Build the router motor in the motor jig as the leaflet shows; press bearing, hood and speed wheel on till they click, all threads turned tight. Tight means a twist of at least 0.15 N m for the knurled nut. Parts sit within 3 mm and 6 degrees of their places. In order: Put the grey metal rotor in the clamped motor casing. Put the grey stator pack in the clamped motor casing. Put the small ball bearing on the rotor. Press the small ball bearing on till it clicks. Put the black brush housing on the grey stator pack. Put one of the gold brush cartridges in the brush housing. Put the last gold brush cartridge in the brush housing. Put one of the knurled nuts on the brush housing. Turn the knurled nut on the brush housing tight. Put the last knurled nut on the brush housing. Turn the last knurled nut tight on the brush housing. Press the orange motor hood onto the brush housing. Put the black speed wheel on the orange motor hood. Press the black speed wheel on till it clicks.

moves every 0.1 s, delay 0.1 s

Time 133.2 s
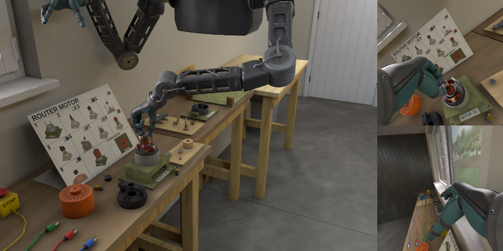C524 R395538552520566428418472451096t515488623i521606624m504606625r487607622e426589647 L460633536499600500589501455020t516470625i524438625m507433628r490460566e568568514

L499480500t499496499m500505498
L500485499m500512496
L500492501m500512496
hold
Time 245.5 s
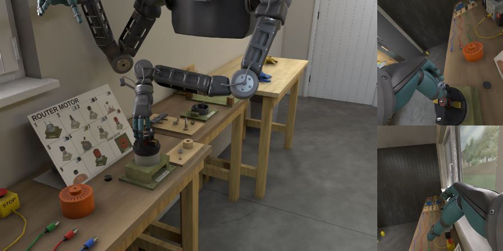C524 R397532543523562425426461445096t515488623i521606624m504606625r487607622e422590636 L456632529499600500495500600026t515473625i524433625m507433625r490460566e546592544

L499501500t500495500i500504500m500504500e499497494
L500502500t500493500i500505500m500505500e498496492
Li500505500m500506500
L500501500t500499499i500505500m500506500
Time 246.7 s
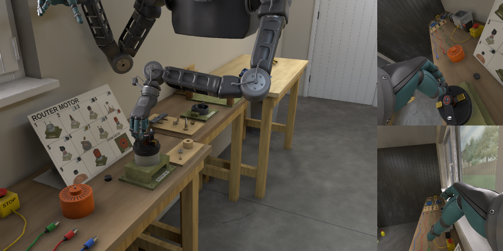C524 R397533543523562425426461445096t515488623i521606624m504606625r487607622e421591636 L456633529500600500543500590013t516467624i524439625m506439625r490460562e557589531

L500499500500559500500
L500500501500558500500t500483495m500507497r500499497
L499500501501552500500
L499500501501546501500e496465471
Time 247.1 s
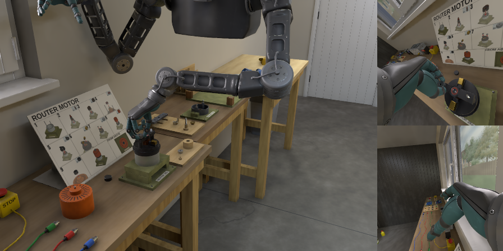C524 R397533542523562425426461445096t515488623i521606624m504606625r487607622e421591636 L456633528501600499596499527013t516467624i524439625m506439625r490459559e568578516

L500500501501543501500m500508497r500499498
L500500501501541500500
L499500501501539500500
L500500501501540500500
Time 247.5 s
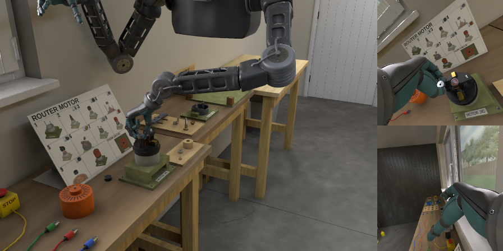C524 R397532542523562425426461445096t515488623i521606624m504606625r487607622e422590636 L456633528500600499593500464013t515467624i524439625m506439625r490458556e565565505

L500500502500543500500
L500500502500546500500
L500500502500550499500
L500500502500555499500
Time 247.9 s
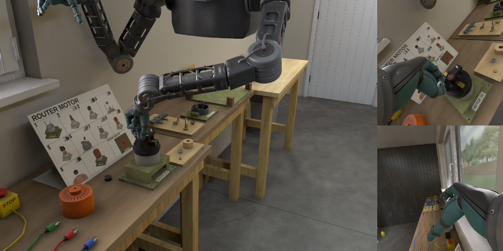C524 R397532542523562425426461445096t515488623i521606624m504606625r487607622e422591636 L456633528500600499555499416013t515467624i524439625m506439625r490458556e553563507

L500500502500558499500
L500500502500558499500
L500500501500558499500
L500500501500558499500e452483536
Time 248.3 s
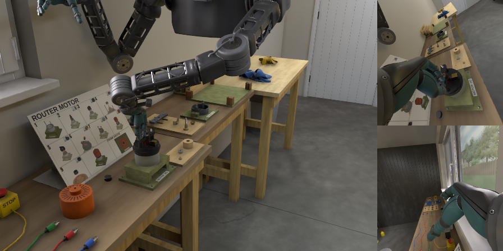C524 R397532542523562425426461445096t515488623i521606624m504606625r487607622e422590636 L456633528499600500477500403013t516467625i524439625m506440625r490458556e530559516

L501500501499549499500
L501500501499536499500t499482494i498507498m500506497r500499500
L501500501499520499500
L501500501499508499500
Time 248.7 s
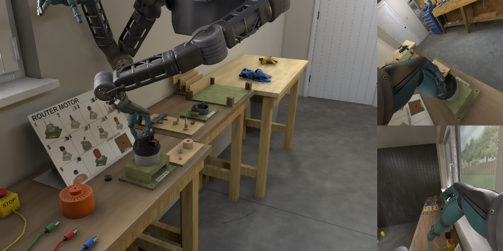C524 R397532542523562425426461445096t515488623i521606624m504606625r487607622e421591636 L456633528500600500420500440013t516468625i524439625m506440625r490458556e515554528

hold
hold
L501500501500498500500t499489497i499505499m500504499
L501499501500495500500t500498500i500501500m500501500
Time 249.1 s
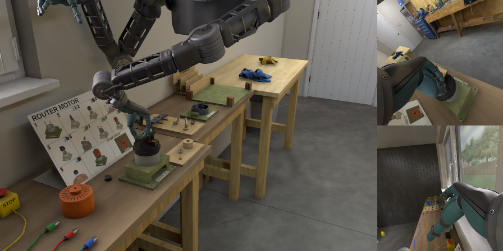C524 R397532542523562425426461445096t515488623i521606624m504606625r487607622e421591636 L456633528500600500416500446013t516467625i524439625m506440625r490457556e514553529

L501499501500489500500t500502500i500498500m500498500
L501499501500481500500t500503500i500496500m500496500
L501500500500465500500t500505499i500494500m500494500r500501502e521505479
L501500500500451500500t500504499r500501505
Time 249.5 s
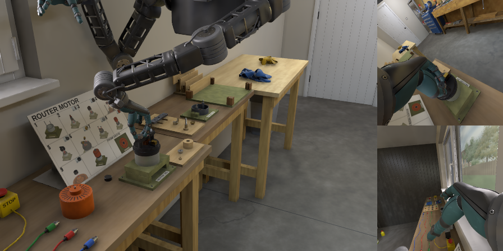C524 R397532543523562425426461445096t515488623i521606624m504606625r487607622e421591636 L456632529500600500426500433019t516471625i524437625m506438625r490457556e516554526

L501500499500444500500t499503499i500498500r500501505
L501500499500442500500t499501500r500501506e555516467
L501500499500441500500t499499500r500501505
L501500500500442500500t500499500r500501504
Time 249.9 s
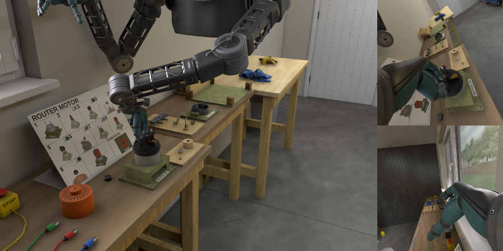C524 R397533543523562425426461445096t515488623i521606624m504606625r487607622e422590637 L456632529500600499492499400027t515475624i524433625m506433625r490458562e534559513

L500500501501447501500t500499500e552507483
L500500500501451501500
L500500500500455501500
L501500501500458501500e530507497
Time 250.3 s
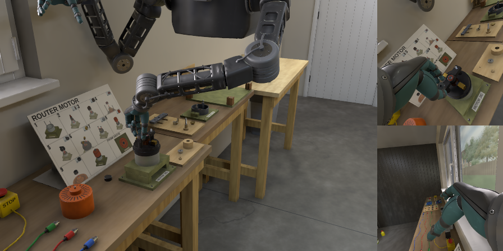C524 R397532542523562425426461445096t515488623i521606624m504606625r487607622e422590637 L456632528501600500565499424026t515474624i524433625m506433625r490459565e555563506

L500500501500461501500
L500500500500461501500
L500500500501461501500
L500500500501460500500
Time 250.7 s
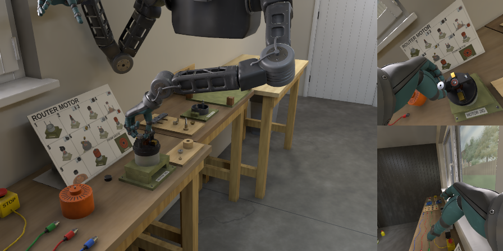C524 R397532542523562425426461445096t515488623i521606624m504606625r487607622e421591636 L456632528500600499596500473026t515474624i524433625m506433625r490459566e566566506

L499500500500455500500
L498500500499448500500
L500500499499444500500
L499499499500442500500e474530540
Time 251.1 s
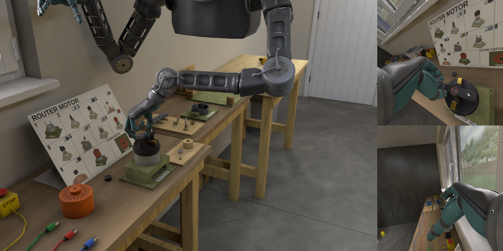C524 R397533542523562425426461445096t515488623i521606624m504606625r487607622e421591636 L456633529500600501593499538026t515474624i524433625m506433625r490459566e568579516

L499500499500441500500
L500500499499442500500e459517542
L501500500499450499500
L500500500499462499500
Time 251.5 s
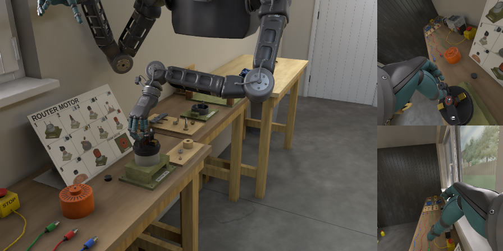C524 R397532543523562425426461445096t515488623i521606624m504606625r487607622e421590636 L456632528499600501533500594026t515474624i524433625m506433625r490459566e555589533

L500501501500476499500
L500501501500490499500
hold
hold
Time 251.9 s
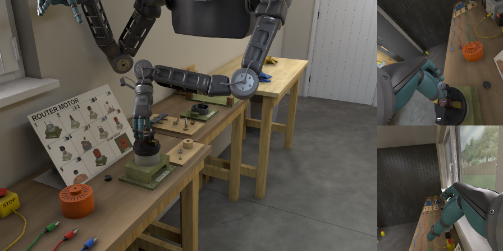C524 R397532543523562425426461445096t515488623i521606624m504606625r487607622e422590636 L456632528499600500495500600026t515474624i524433625m506433625r490459566e546591542

hold
hold
Lt500495500i500505500m500505500
L500501500
Lt500495500i500505500m500505500
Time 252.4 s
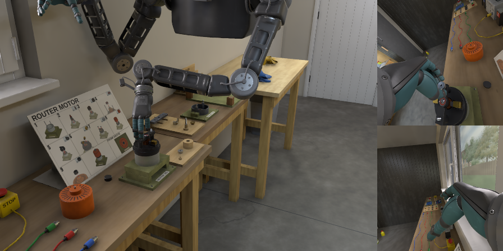C524 R397532542523562425426461445096t515488623i521606624m504606625r487607622e422590636 L456633528500600500495500600021t515472624i524435625m506435625r490459566e546591542

Lt500501500i500505500m500505500
L500501500500501500500t500501500i500505500m500505500
L500501500500504500500t500498500i500501500m500501500
L500500501500511500500t501490498i499502499m500502498e508499489
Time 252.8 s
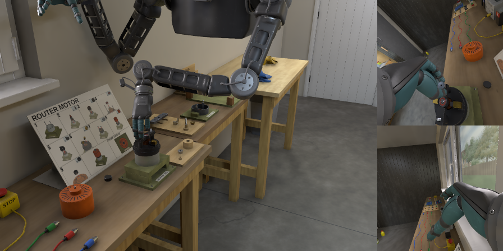C524 R397532542523562425426461445096t515488623i521606624m504606625r487607622e422590636 L456633528500600500497500600017t515472625i524440626m506440626r490459566e546591542

L500500501500519500500t501484496i499505498m500505497r500500497
L500500500500534500500t501482494i498509497m500508496
L500500500500549500500r500500497e537489464
L500500500500556500500i498509497m499509496r500500497
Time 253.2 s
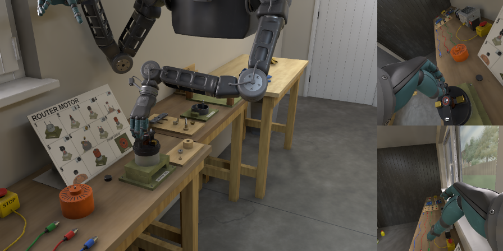C524 R397532543523562425426461445096t515488623i521606624m504606625r487607622e421591636 L456633529500600500535500594014t515468624i524439626m507439625r490459563e553590535

L500500500500558500500e534476459
L500500501500558500500r500500497
L501500501501557500500
L501500501501551500500r500499497e506464466
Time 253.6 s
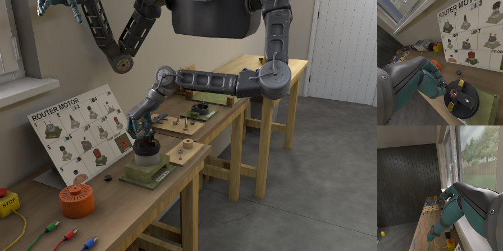C524 R397532542523562425426461445096t515488623i521606624m504606625r487607622e422590636 L456633528501600499593500536013t515468624i524439625m505439625r490459560e567581518

L500500501501545500500
L500500501501541500500
L500500501501540500500r500499498
L500500501501539500500
